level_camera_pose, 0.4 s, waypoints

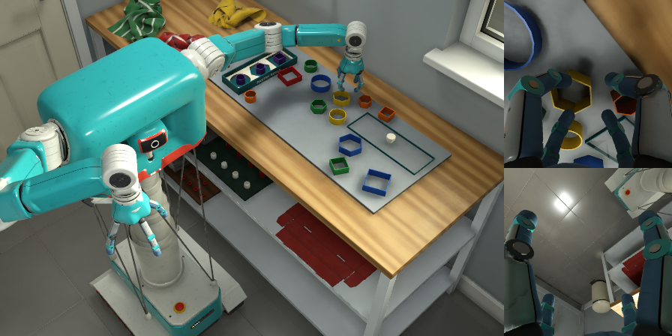R -270 1072 772, 0 100 0, 74 0 67, 126, tips 0 -73 123, 72 0 123, 0 72 123, -72 0 123. L 325 1384 1630, 0 100 1, 76 -1 65, 52, tips 0 33 123, 32 0 123, 0 -32 123, -32 0 123. Base. Camera 1459, -1 75 67, 100 2 0
R432768443500600500574500567126t500500500i500500500m500500500r500500500 L581846657500600501576499565052t500500500i500500500m500500500r500500500 B500500500

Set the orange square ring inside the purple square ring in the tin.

L597846650500600501566499575052i501500500m500499500r499500500
